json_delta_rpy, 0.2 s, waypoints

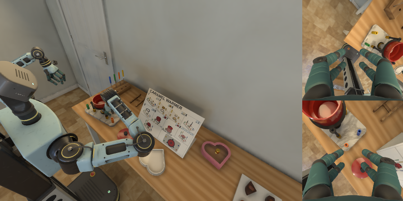R 411 -49 186, 24 29 -93, 78 -62 0, 41, tips 19 -28 131, 19 29 131, -19 29 131, -19 -29 131. L 322 419 257, 14 -19 -97, 57 -79 24, 32, tips 19 24 131, 19 -24 131, -19 -24 131, -19 25 131. Base. Camera 49 -607 874, 59 43 -68, 61 -79 4

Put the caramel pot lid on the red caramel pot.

{"right": {"position": {"x": -5.7, "y": -33.0, "z": -23.7}, "rotation": {"roll": -0.9, "pitch": 0.8, "yaw": 2.5}, "grip": 0.38, "thumb": {"thumb_x": 0.0, "thumb_y": -1.0, "thumb_z": -0.6}, "index": {"index_x": 0.0, "index_y": 0.6, "index_z": -0.2}, "middle": {"middle_x": 0.0, "middle_y": 0.9, "middle_z": -0.2}, "ring": {"ring_x": 0.0, "ring_y": -0.8, "ring_z": -0.2}}, "left": {"position": {"x": 0.1, "y": -0.4, "z": 0.1}, "rotation": {"roll": 0.3, "pitch": 0.1, "yaw": 0.0}, "thumb": {"thumb_x": 0.0, "thumb_y": -0.1, "thumb_z": 0.0}, "index": {"index_x": 0.0, "index_y": 0.3, "index_z": 0.2}, "middle": {"middle_x": 0.0, "middle_y": -0.3, "middle_z": -0.1}, "ring": {"ring_x": 0.0, "ring_y": -0.1, "ring_z": 0.0}}, "base": {"forward": -0.4, "left": 0.7, "turn_left": 0.0}}
